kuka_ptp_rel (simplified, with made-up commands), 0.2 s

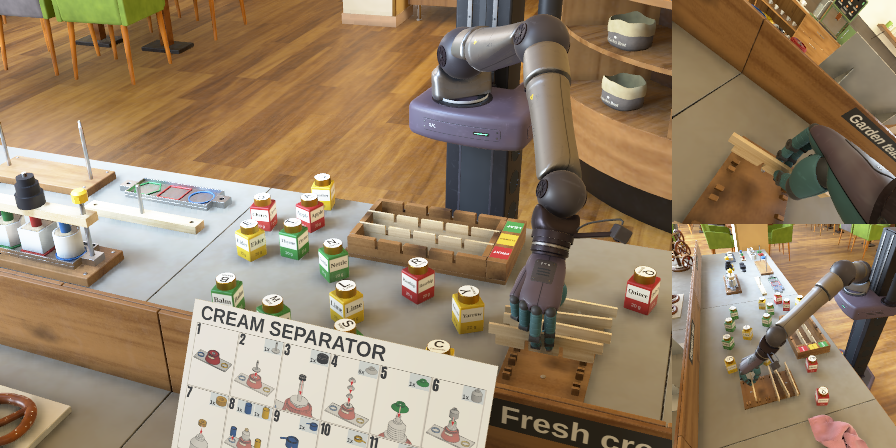R joints -48 71 -25 50 2 31 39, 676 413 75, 0 0 -100, 100 9 0, 1, tips 15 37 124, 24 52 125, 6 53 125, -10 40 60, -21 40 54. Torso joints 671. Base. Camera 1737 701 881, -74 -47 -48, -51 86 -5

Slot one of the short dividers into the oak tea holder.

PTP_REL {A1 2.35, A2 -8.28, A3 5.60, A4 11.49, A5 -1.01, A6 -6.89, A7 -9.76}
GRIP(0.0)
SET_ring({ring_x 0.1, ring_y 0.5, ring_z -1.5})
SET_little({little_x -0.4, little_y -0.2, little_z -1.0})
